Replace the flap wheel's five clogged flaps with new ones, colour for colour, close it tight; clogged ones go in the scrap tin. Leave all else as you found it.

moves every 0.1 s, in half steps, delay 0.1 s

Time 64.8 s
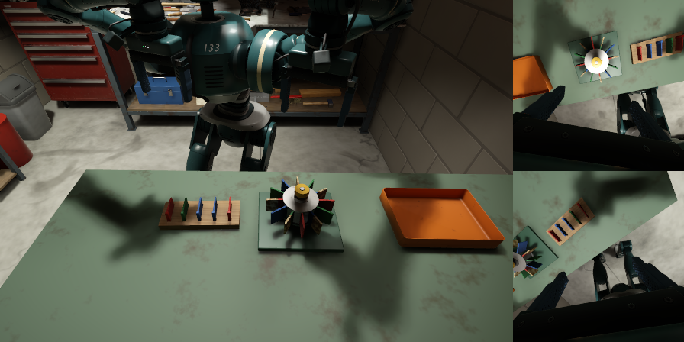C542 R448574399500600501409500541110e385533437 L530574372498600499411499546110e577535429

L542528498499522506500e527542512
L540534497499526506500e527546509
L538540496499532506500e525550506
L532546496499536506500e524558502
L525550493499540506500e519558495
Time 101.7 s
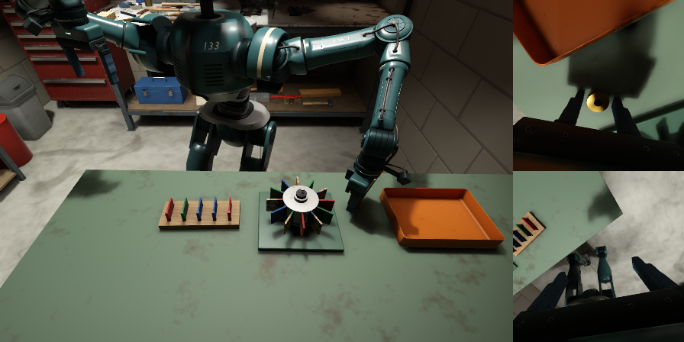C542 R396574422500600500409500541110e344543471 L571648376499600500437500423048e589555438

hold
L500498500
L500482500
L500458500e501494522
L499428498
L493402498
L485390494500502500500
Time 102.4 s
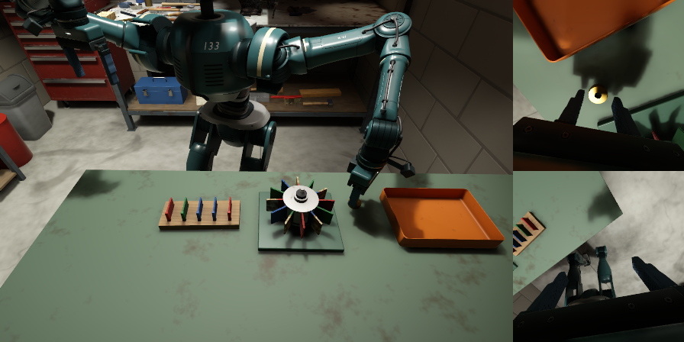C542 R396574422500600500409500541110e344543471 L571640376499600500437500423048e589554442

L473390491500506500500
L449402483500510500500
L423420476500516500503
L399454467500520500500
L384482461500522500500
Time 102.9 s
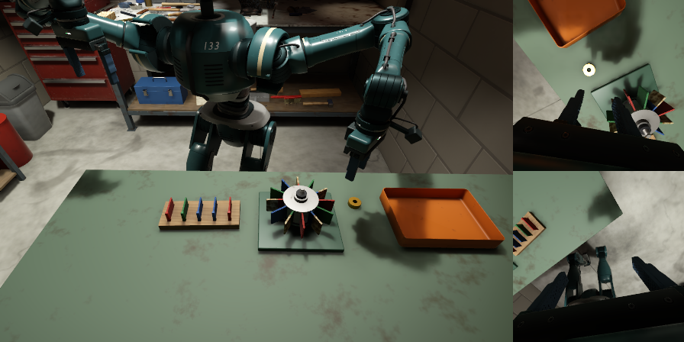C542 R396574422500600500409499541110e344543471 L560613373499600500431499427051e588552442

L378500460500524500500
L386504464500522500500
L414506473500516500500
L444508483498510501500
R500500500 L473504491
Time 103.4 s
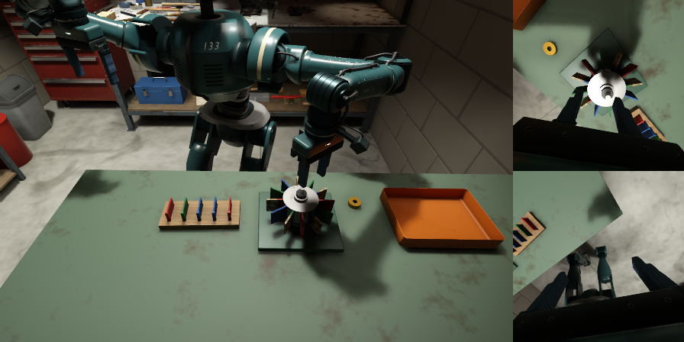C542 R396574422500600500409499541110e344543471 L531611363500600500419500442051e584573415

L490502497500502500500
hold
L500500500
L500502500
L500512500
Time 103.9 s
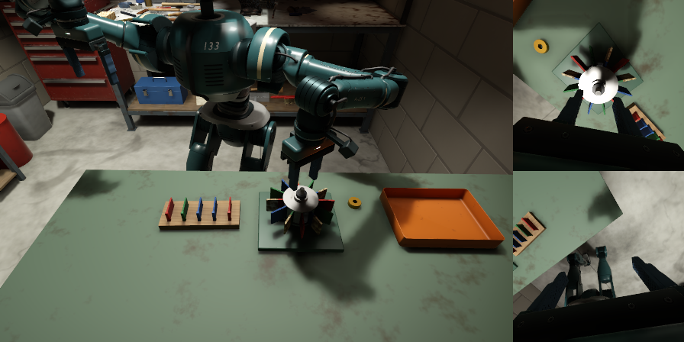C542 R396574422500600500409500541110e344543471 L528612362500600500417500444051e582577411

L500526500
L500542500
L501552502
L501546502
L500532500500500500469
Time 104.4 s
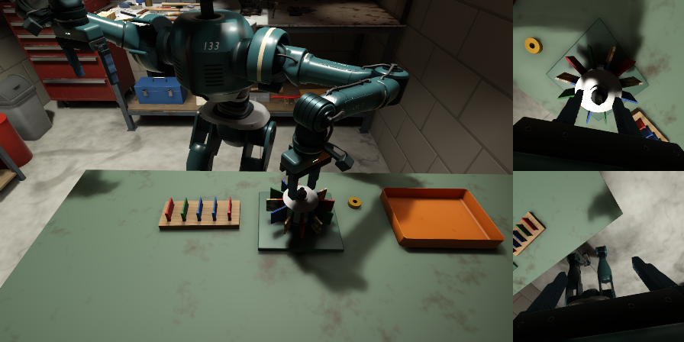C542 R396574422500600500409500541110e344543471 L528621362500600500417500444051e583576413

L500516500
L500506500
hold
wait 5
L500498500
L500492500
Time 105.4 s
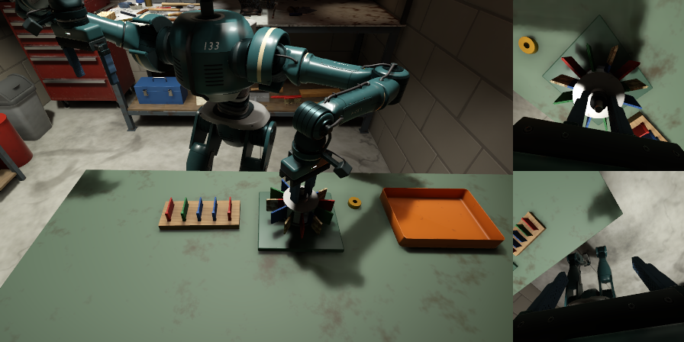C542 R396574422500600500409500541110e344543471 L528624362500600500417500444033e583576413

L500472500
L500448500
L499424498
L498412494
L493432478e471532456
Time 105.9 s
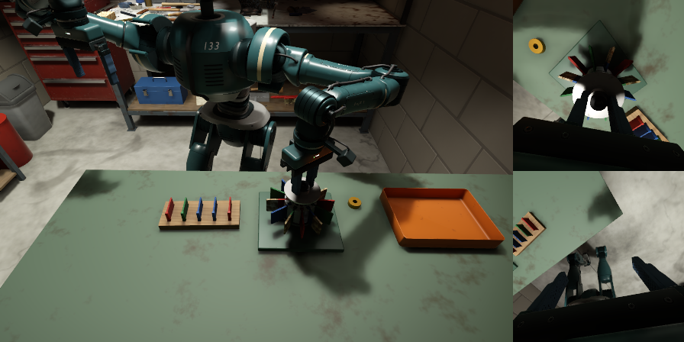C542 R396574422500600500409500541110e344543471 L528615362500600500417500444033e582577411

L486460463e464526450
L481474452e466504453
L478480442e465490454
L473486430e457490450
L470496422e451490449
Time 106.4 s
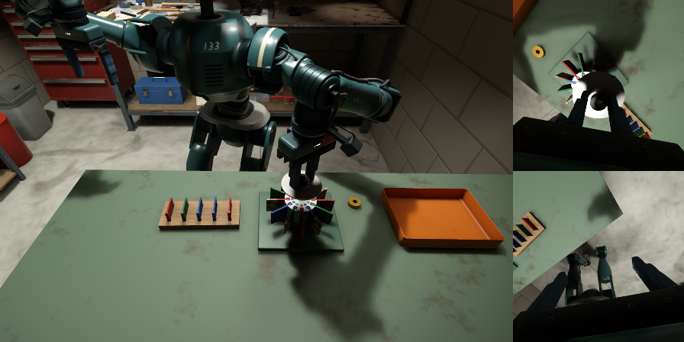C542 R396574422500600500409499541110e344543471 L524603352500600501417500444033e573580399

L468504419e452482454
L465518416e449482456
L466536413e444492457
L469556420
L476572436
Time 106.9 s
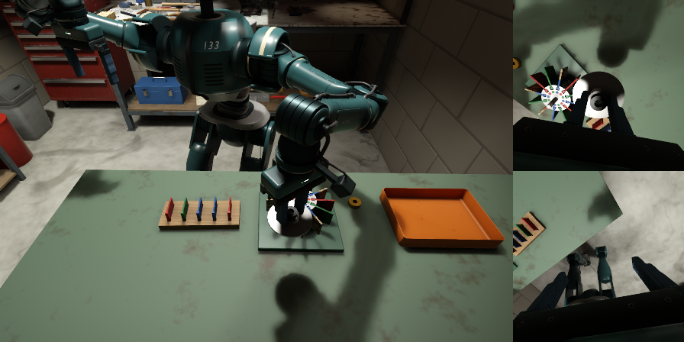C542 R396574422500600500409499541110e344542471 L516607330500600501417500444033e559577386

L483580455
L489584473
L493584485
L496582495498500501500
L499578498
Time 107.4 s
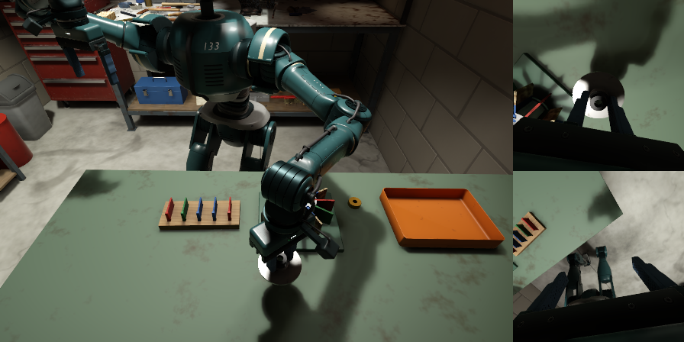C542 R396574422500600500409500541110e344543471 L512628319500600500417500444033e552584382

L500574500
L500564500
L500546500500500500515
L500526500
L498510501
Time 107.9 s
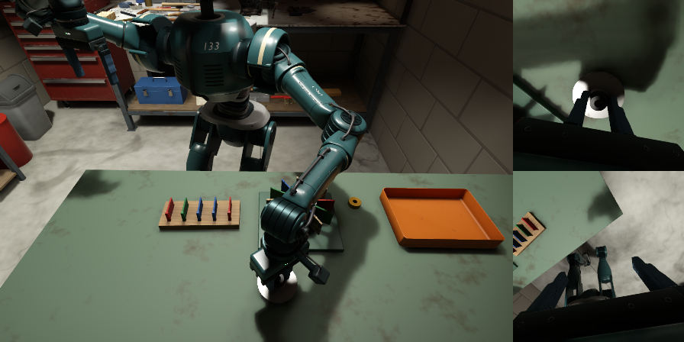C542 R396574422500600500409500541110e344543471 L512646319500600500418500443033e551591383

hold
hold
hold
hold
L500484500
L500456500
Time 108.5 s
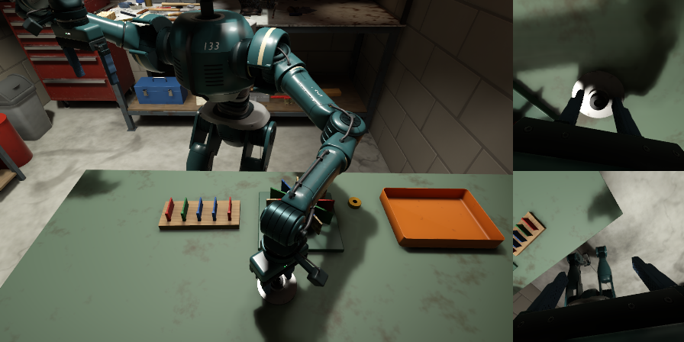C542 R396574422500600500409500541110e344543471 L512647319500600500417500444048e551591383

L502426503
L503402508500502500500
L507394522500508500500
L512394541500514500500
L523412568500520500500e554466531
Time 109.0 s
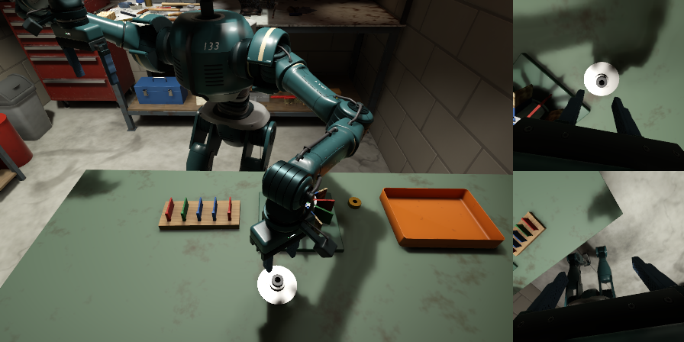C542 R396574422500600500409500541110e344543471 L513624322499600500415499447048e553585383

L528438595500526500470
L532466614502532499500
L536488622503536500500
L535502624503538500500
L535508624503538500500
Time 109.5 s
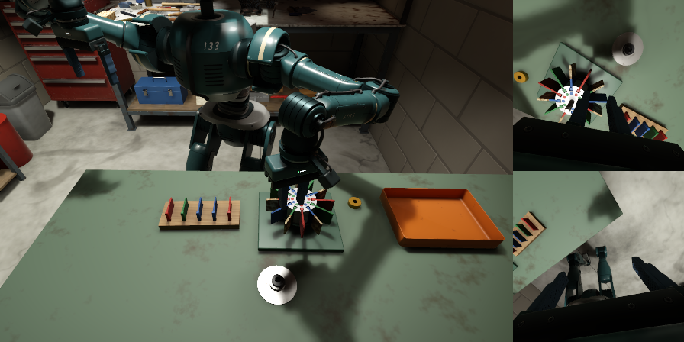C542 R396574422500600500409500541110e344543471 L521612349500600499404499472025e571579397

L533516621503536500500
L531528615503532500500
L525536592503526500500
L516538556503516500500
L505528526501508502500
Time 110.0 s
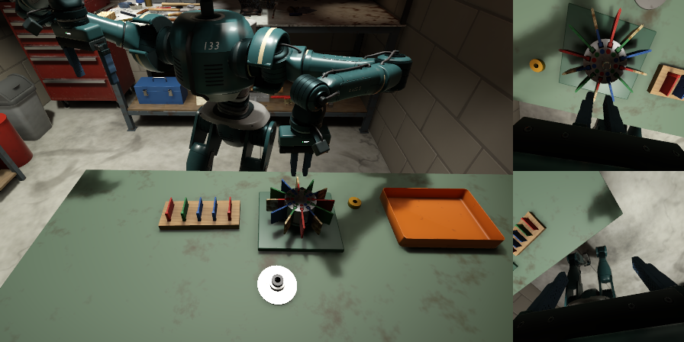C542 R396574422500600500409500541110e344543471 L528618377500600499400500500018e587571422

L502514509
hold
hold
L499504498
L500520500
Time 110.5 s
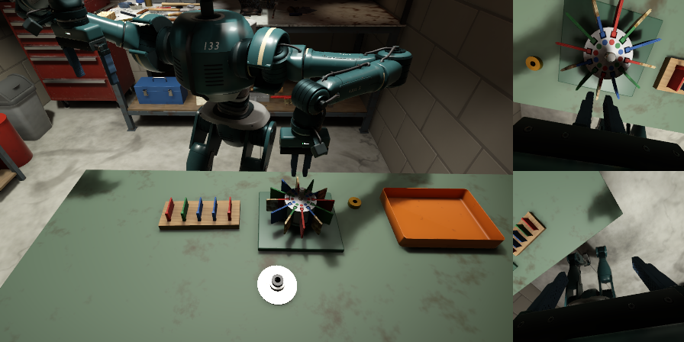C542 R396574422500600500409500541110e344543471 L528621379499600499400499502018e588570425

L500538500
L500548500
L500546500500500500482
L500528500
hold
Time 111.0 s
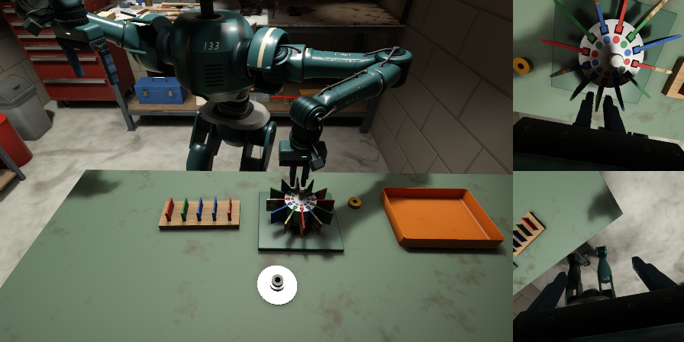C542 R396574422500600500409500541110e344543471 L528631379500600500400500502014e588570425

hold
hold
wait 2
L500498500
L500492500
L500472500
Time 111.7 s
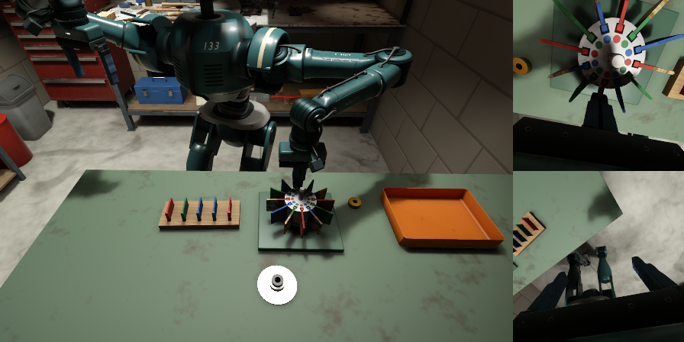C542 R396574422500600500409500541110e344543471 L528631379499600499400499502003e588570425

L500450500e501508502
L500432500
L504422499
L522422499
L544432499
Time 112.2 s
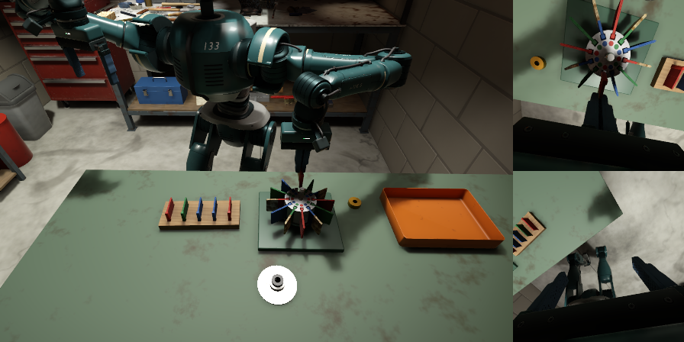C542 R396574422500600500409500541110e344543471 L529615379499600499400499502003e588571425

L576454497
L600472496
L616486494e513488576
L626496493500500497500e509496567
L629500494
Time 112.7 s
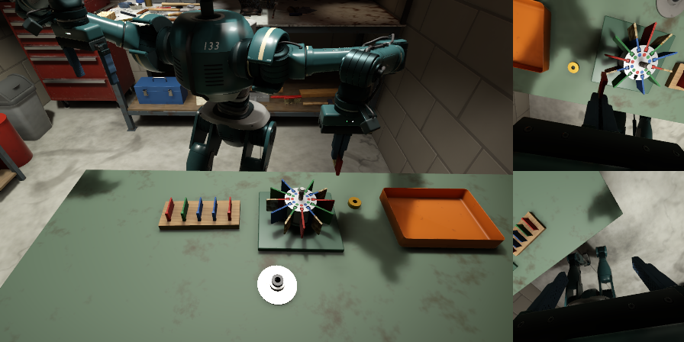C542 R396574422500600500409500541110e344543471 L553606378499600499400499502003e591567440

L630502495
L629502494
L629504494502498499500
L628508492
L626518493e500504497
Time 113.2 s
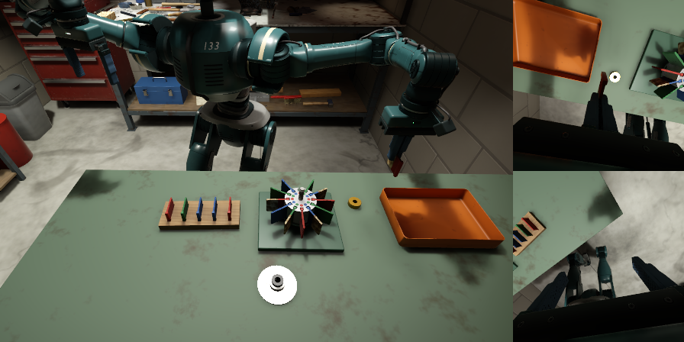C542 R396574422500600500409500541110e344543471 L588606378499600500400499501003e592566451

L619532494
L608550493
L588570493
L565584496
L536576498
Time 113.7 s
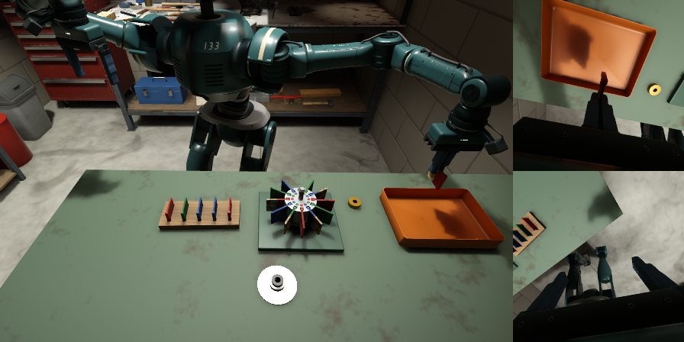C542 R396574422500600500409500541110e344543471 L616619377499600501400499501003e592567448

L513556497
L502528499
L499510498
hold
hold
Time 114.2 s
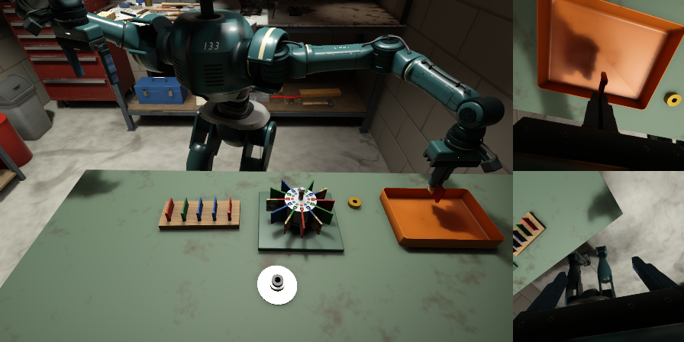C542 R396574422500600500409500541110e344543471 L619629377500600500400500501003e592569446

L504500489500502500500
L507502482
L505512486
L502526496
L500542500
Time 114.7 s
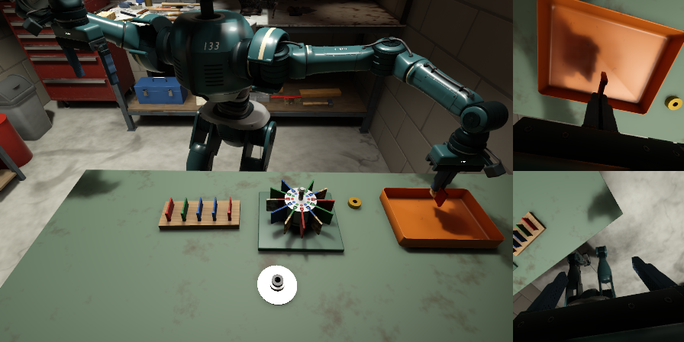C542 R396574422500600500409500541110e344543471 L620631374500600500400500502003e592569444

L500552500
L500546500
L500534500500500500515
L500518500
hold
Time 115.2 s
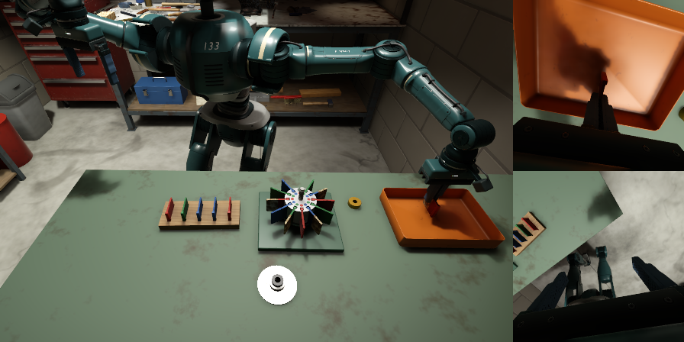C542 R396574422500600500409500541110e344543471 L620642375500600501400500502008e592571442

L500500500
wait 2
L500498500
L500490500
L500480500
L500462500e500500510
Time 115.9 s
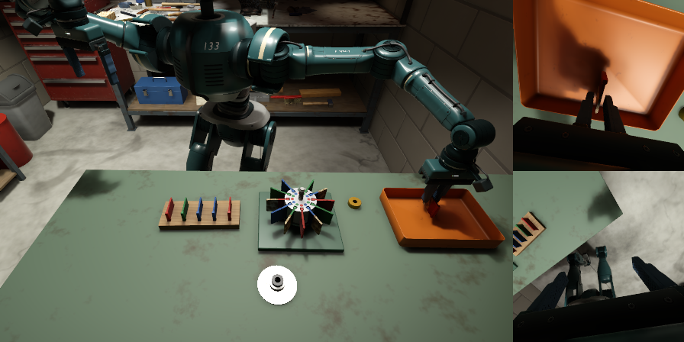C542 R396574422500600500409500541110e344543471 L620640374500600500400500502018e592571442

L498444501500502500500e501500512
L492418499500504500500
L476404496500510500500
L447408493500522500500
L418426492500534500500
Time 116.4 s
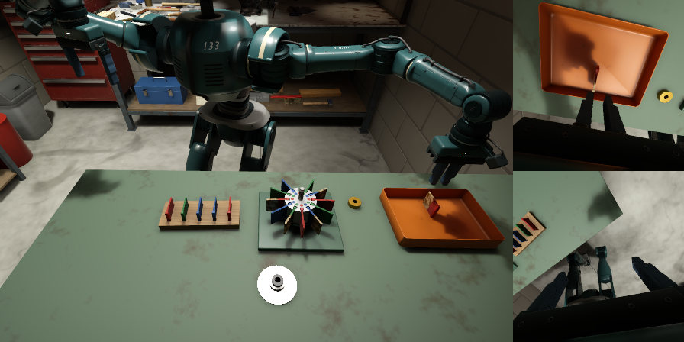C542 R396574422500600500409499541110e344543471 L617621374500600500400500507018e592569444

L394452491500544500500
L379478490501550502500
L372494488501552502500
L369500487501554502500
L366500487500554503500e498512468
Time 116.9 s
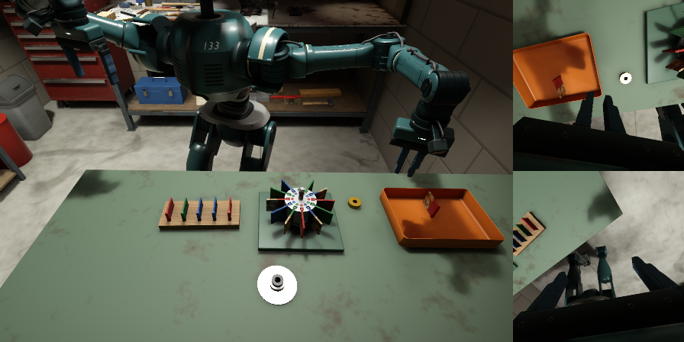C542 R396574422500600500409499541110e344543471 L587612371501600500412501548018e592567446

L369500487500554503500e496516455
L369500487500554500500
L369502487500554500500
L372502488501554502500
L373502487501552502500
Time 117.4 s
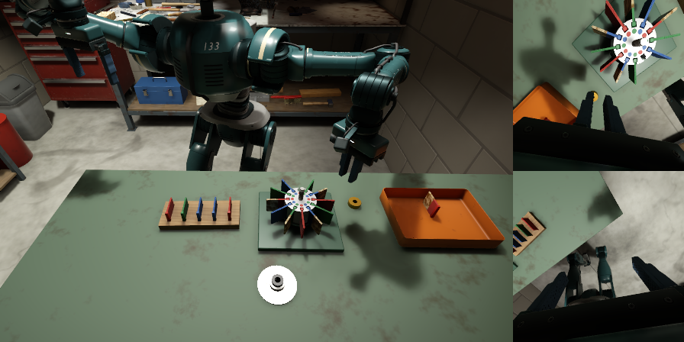C542 R396574422500600500409500541110e344543471 L552612367501600499446501584018e590570432

L375506488500552500500
L377510488498552501500
L383518489498548501500
L393528489501544502500
L425536492501530502500
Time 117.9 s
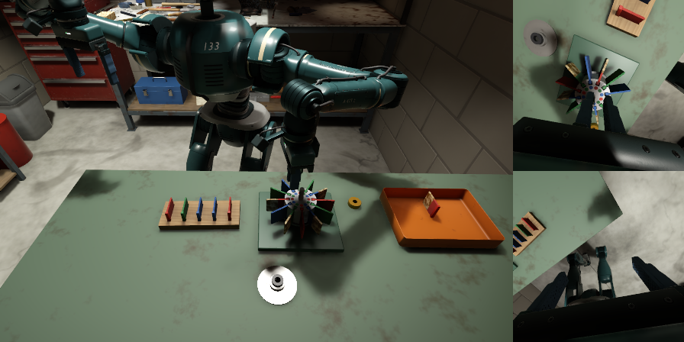C542 R396574422500600500409499541110e344543471 L519615363500600499490501600018e580576408

L459534496498516501500e482506476
L484520499498506501500
hold
hold
hold
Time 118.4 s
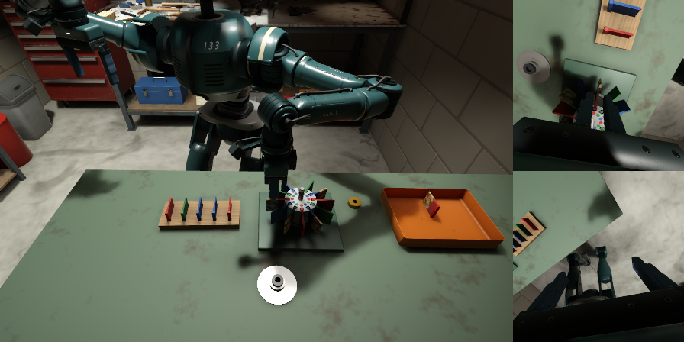C542 R396574422500600500409499541110e344542471 L511621362500600499502501600018e575578400

L500510500
L500522500501500502500
L500538500
L500546500
L500540503
L500526500500500500482
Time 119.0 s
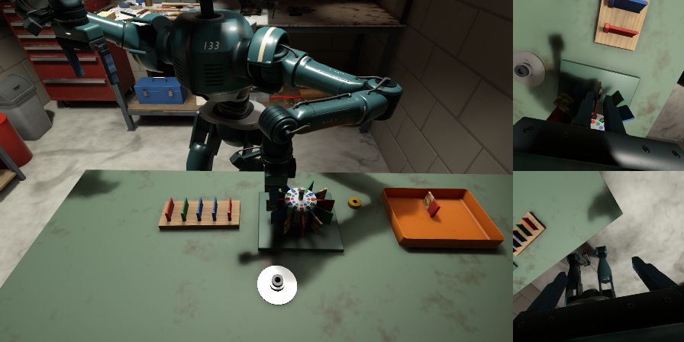C542 R396574422500600500409500541110e344543471 L511628362499600500502500600018e575579401

L500512500
L500506500
hold
hold
hold
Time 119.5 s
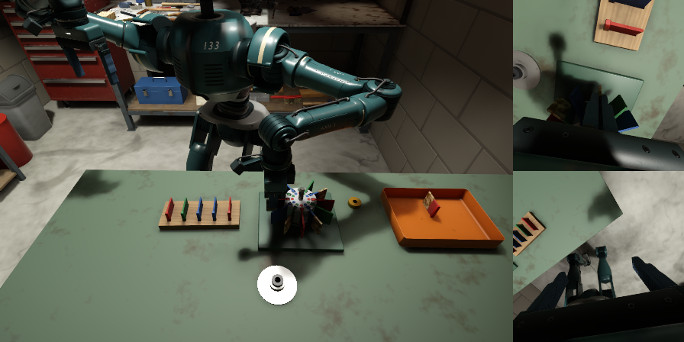C542 R396574422500600500409500541110e344542471 L511632362499600500502500600003e575580401

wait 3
L500498500
L500492500
L500472500
L500452500
L502432499
L504420499500498500500
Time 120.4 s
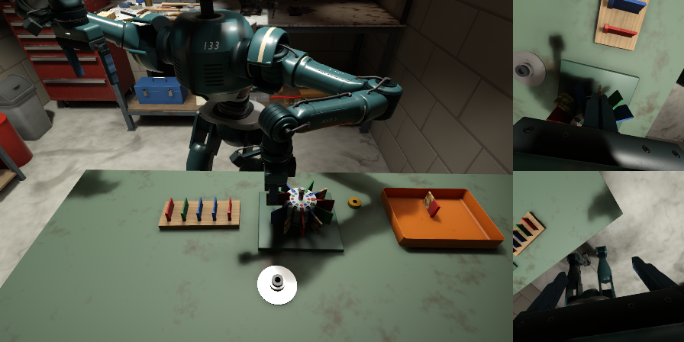C542 R396574422500600500409500541110e344543471 L511624363499600500502500600003e575579401

L526420500500488500500
L552432502502476499500
L585452502502462499500
L609474504500450500500
L627490508500442500500
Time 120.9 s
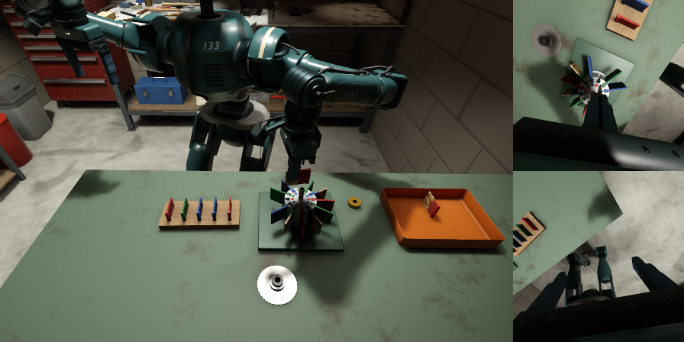C542 R396574422500600500409500541110e344543471 L525607363499600500480500598003e579575406

L635496507500440497500e545484591
L639498506500438497500e533488586
L639500506502438499500e525492579
L639502506500438500500e518492569
L638502505499438498500e512492554
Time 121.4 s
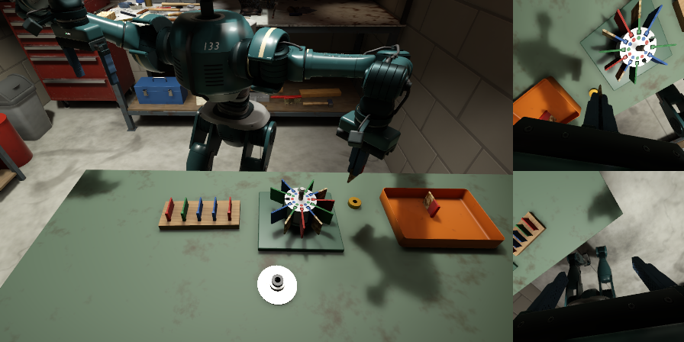C542 R396574422500600500409500541110e344543471 L561606366499600500431499572003e590571430

L635506505500438497500e507492542
L633512506500438497500e504492532
L629526507500442497500e503496523
L620544506500446497500e501500512
L598568503500456500500
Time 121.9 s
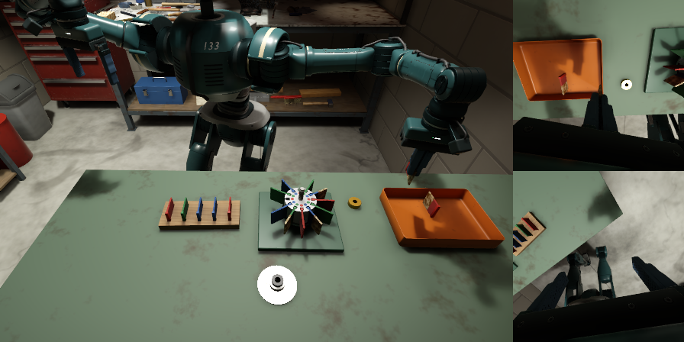C542 R396574422500600500409500541110e344543471 L597610368499600500403499524003e591569441

L574584501499466498500
L544580501500480497500
L517560499
L502532499500498500500
L499512498
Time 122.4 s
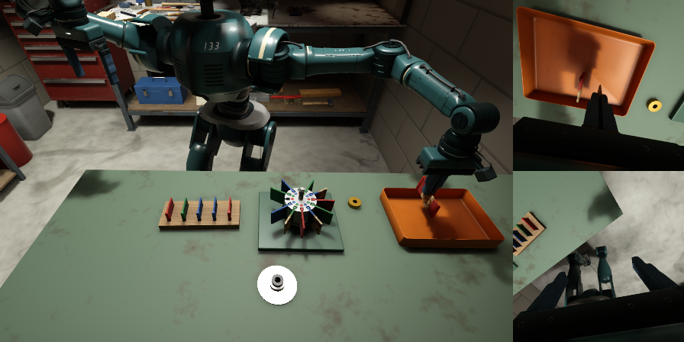C542 R396574422500600500409500541110e344543471 L611628369500600501400500502003e592570441

hold
hold
L499512498
L499526498
L502542499
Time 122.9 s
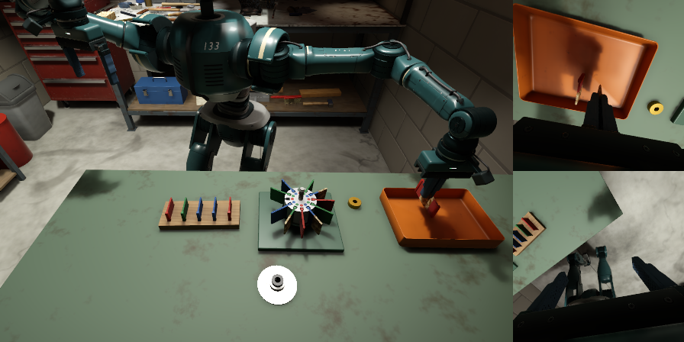C542 R396574422500600500409500541110e344543471 L610631369500600500400500502003e592570441

L500550500
L500546500
L500534500499500498515
L500518500
hold
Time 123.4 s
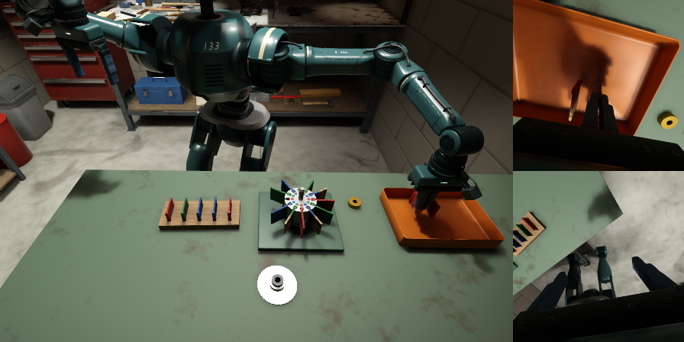C542 R396574422500600500409500541110e344543471 L611642368500600500400500502009e591571439

hold
hold
hold
L500498500
L500490500
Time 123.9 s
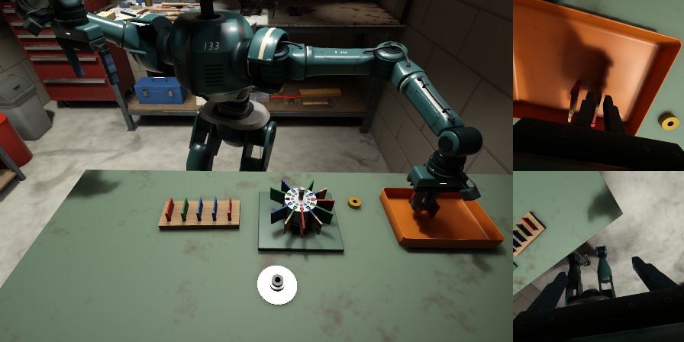C542 R396574422500600500409500541110e344543471 L611642368501600500400501502018e591571439

L500480500
L500462500
L500444500
L492420499500502500500e502502506
L476406496501504502500
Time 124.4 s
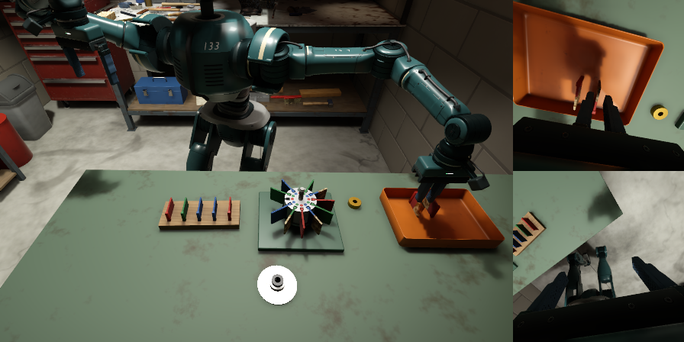C542 R396574422500600500409500541110e344543471 L610632368501600500400501502018e591570441

L447410488500508500500
L421428483500514500500
L396454477500518500500
L384478474501520502500
L378494473501520502500
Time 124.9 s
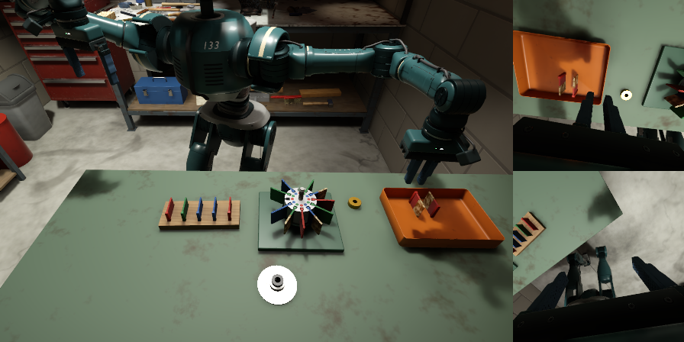C542 R396574422500600500409499541110e344542471 L591613364500600500401500513018e591570439

L376498474500520500500
L375500475500520500500
L375502475501520502500
L376502474500520503500
L378502473500520503500
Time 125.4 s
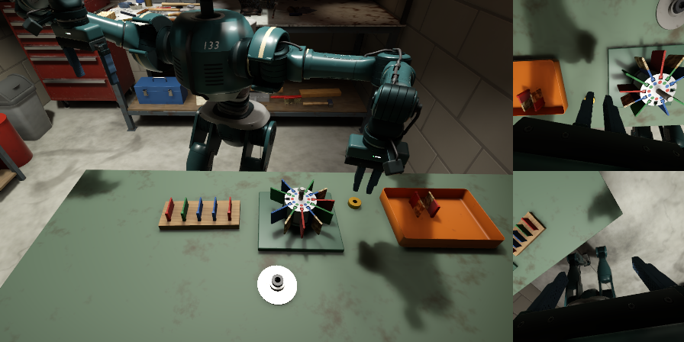C542 R396574422500600500409499541110e344542471 L558613357500600500405500531018e588571426

L380504472498520501500
L381510473500520500500
L388520476500518500500
L399528480500516500500
L431534485500512503500
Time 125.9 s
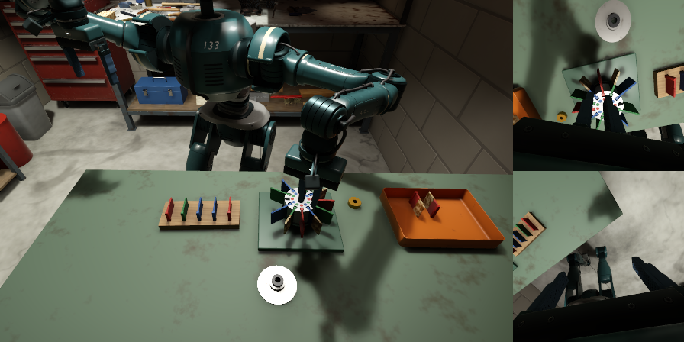C542 R396574422500600500409499541110e344542471 L527616349500600500412500548018e578576405

L461534492500506503500
L485522497
hold
hold
hold
L503508500
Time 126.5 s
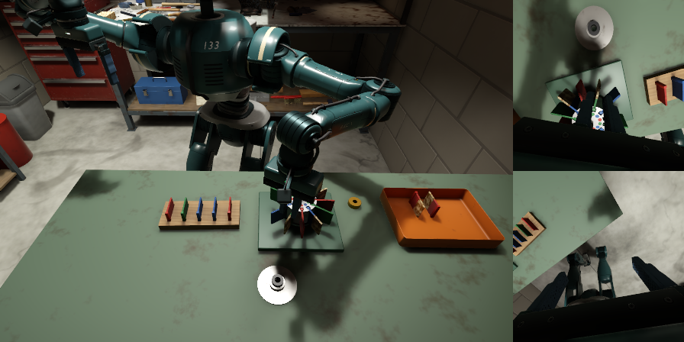C542 R396574422500600500409500541110e344542471 L519621348499600500414499551018e573579399

L503520500
L501536502
L500544500
L500538500
L500528500500502500482
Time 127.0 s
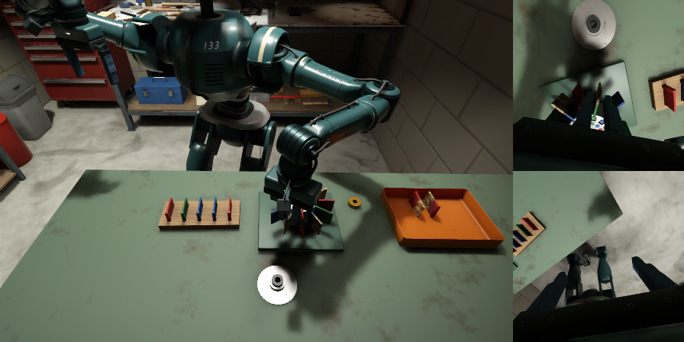C542 R396574422500600500409500541110e344542471 L519629348499600500414499551018e574580399

L500514500
L500504500500500500500
L500500500
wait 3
L500498500
L500492500
